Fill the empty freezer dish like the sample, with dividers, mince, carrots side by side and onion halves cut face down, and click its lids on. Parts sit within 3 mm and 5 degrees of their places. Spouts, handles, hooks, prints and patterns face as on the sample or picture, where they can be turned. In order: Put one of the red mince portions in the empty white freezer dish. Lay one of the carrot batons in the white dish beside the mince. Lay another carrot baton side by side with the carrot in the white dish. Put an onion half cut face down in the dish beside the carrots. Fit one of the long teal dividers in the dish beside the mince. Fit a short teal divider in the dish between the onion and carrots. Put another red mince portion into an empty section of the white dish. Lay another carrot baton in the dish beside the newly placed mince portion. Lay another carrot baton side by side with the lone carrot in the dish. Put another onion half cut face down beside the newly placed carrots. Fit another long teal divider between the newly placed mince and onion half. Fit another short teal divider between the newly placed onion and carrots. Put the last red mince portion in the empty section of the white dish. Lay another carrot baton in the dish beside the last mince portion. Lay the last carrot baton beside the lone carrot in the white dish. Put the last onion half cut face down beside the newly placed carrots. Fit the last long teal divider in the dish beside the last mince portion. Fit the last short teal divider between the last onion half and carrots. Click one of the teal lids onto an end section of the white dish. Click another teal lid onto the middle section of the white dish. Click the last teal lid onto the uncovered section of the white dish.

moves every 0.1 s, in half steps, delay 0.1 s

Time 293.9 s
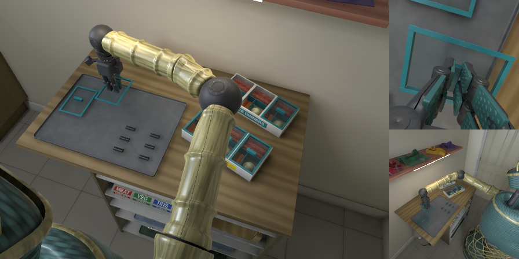C554 R431720458500600501532499595010e523652383

R602466496500508500500e578484469
R607478496500508500500e580488466
R609488495498508499500e579494463
R615494494498508499500e580498461
R615498494498508499500e576500460
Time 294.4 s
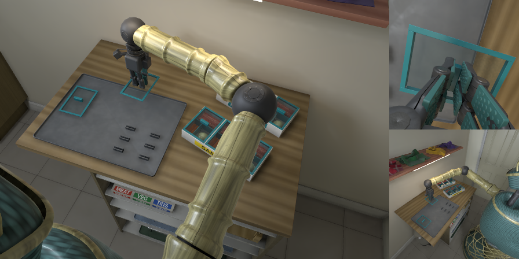C554 R459713457499600500538500592010e543648375

R614500496500506500500e572502459
R609500495501506498500e568504457
R609498495501508498500e567506457
R610498494500508500500e562504456
R612500495498508499500e558504456
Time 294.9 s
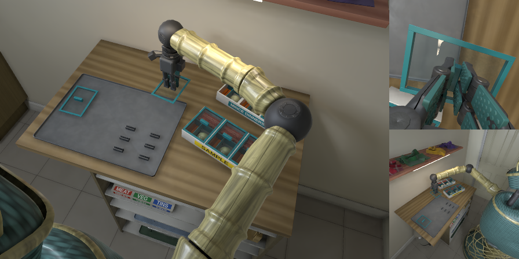C554 R490713455500600500545500589010e563649363

R611500496498508499500e553504456
R609500495500506500500e551504457
R609498495500506500500e549506456
R610498494501508498500e545508459
R610500494501508498500e542510459
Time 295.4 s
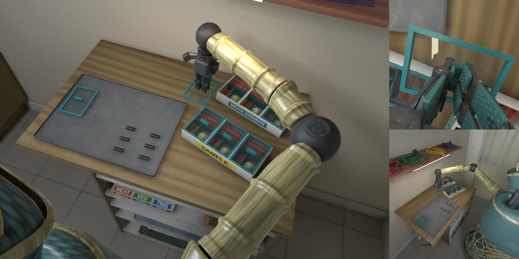C554 R520713454499600500551500586010e578650351

R611500496500508500500e540510460
R611500496500508500500e535510464
R609500495501508498500e532510465
R608502495501506498500e529510468
R608502495498506499500e523504469
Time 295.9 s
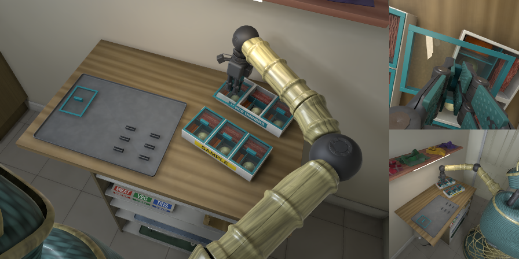C554 R550714453499600500557500582010e589653341

R599504494498508499500e520508476
R586506497501508498500e518512480
R567508498
R547508498501504498500
R523504499
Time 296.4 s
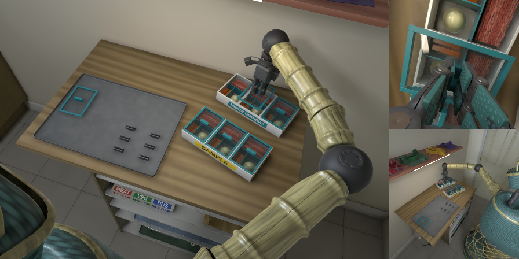C554 R574716452499600500561500579010e595656334

hold
hold
hold
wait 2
R496498500
R495498502
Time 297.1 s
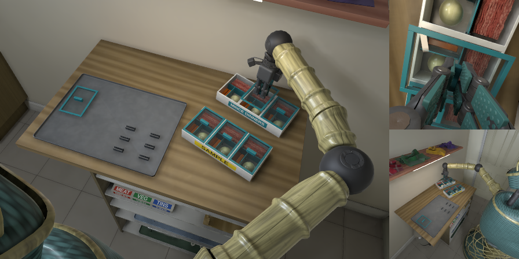C554 R576716452500600500562500578010e595656334

hold
hold
hold
R500516500
R502534501
R502540501
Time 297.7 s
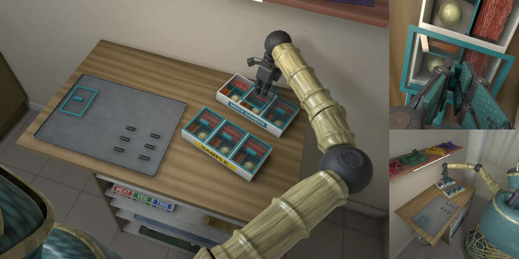C554 R575716452500600500562500578010e595656334

R500532500
R498520499
R496508498e503512499
R498502499
hold
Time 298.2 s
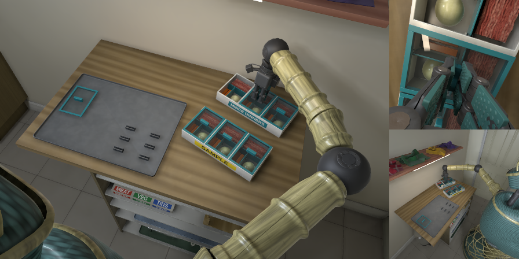C554 R576724452500600500562500578010e595659334

hold
hold
R498510499
R498518499
R498526499
R498534499
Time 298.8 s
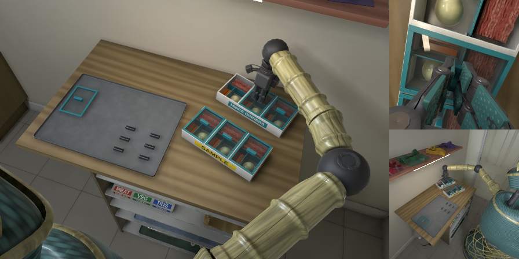C554 R576725452500600500562500578010e595659334

R498540499
R497546501
hold
R497544501
R497534501
